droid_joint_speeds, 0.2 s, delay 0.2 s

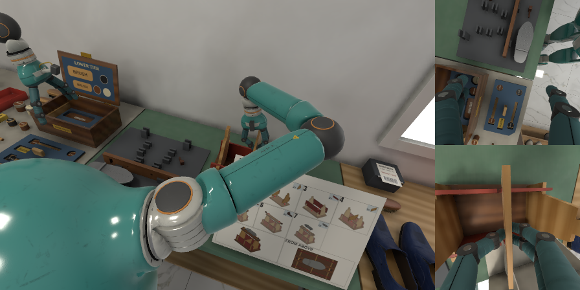R joints 109 85 -90 97 92 -95 134, 483 -427 174, -7 -29 -95, -18 -94 30, 1, tips 0 -10 145, 12 9 146, -12 9 146. L joints 86 85 -40 112 -66 97 -127, 424 248 271, 1 -26 -97, -100 1 -1, 126, tips 0 75 145, 12 -74 147, -12 -74 147. Torso joints 440. Base. Camera -151 -279 711, 75 0 -66, 9 -99 11

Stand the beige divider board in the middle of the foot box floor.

[0.00, 0.00, 0.00, -0.01, 0.00, 0.00, -0.01, 1.00, 0.000, 0.000, 0.000, 0.000, 0.000, 0.000, 0.000, 0.000, 0.000, 0.00, 0.00, 0.00, 0.00, 0.00, 0.00, 0.00, 0.00, 0.000, 0.000, 0.000, 0.000, 0.000, 0.000, 0.000, 0.000, 0.000, 0.000, 0.000, 0.000, 0.00]
